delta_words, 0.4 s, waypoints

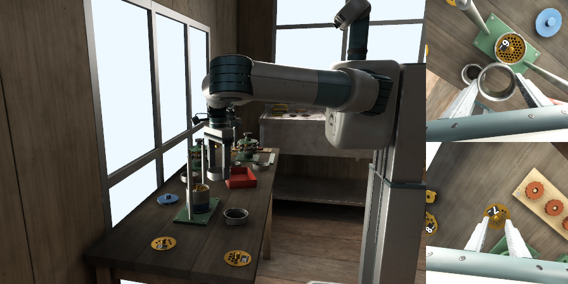R 102 464 1878, 0 100 0, 96 0 26, 38. L 16 365 1081, 0 100 0, -51 0 86, 85. Base. Camera 1323, 0 23 97, 100 1 0

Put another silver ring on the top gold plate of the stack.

R down 1 tipaway 0 L left 72 down 11 away 5 tipaway 0 close 10 B500500500
